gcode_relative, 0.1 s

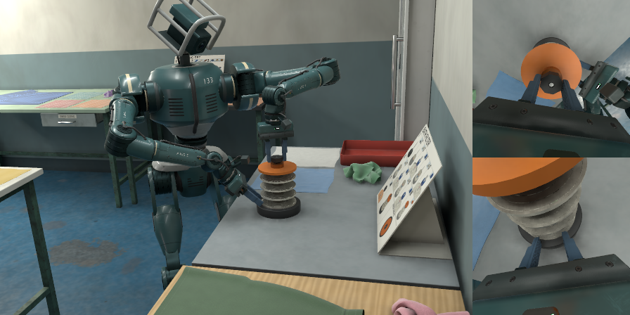R 375 146 45, 15 69 -70, 98 -21 0, 42. L 389 213 188, 0 0 -100, -15 -99 0, 40. Base. Camera 1885 -316 712, -92 24 -31, 27 96 -6

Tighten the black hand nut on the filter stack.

T2 G91 G1 X0.0 Y0.4 Z-0.1 A0.0 B-0.1 C-8.4 S30.5
